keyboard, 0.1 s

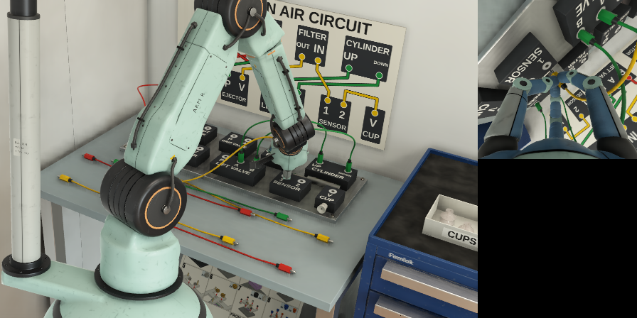R 168 848 1497, 6 72 69, 3 -69 72, 2, tips 0 -5 142, 11 2 144, -10 1 144. Base. Camera 934, 3 49 87, 100 -6 0

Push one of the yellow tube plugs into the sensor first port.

> d1 f4 w1 z11
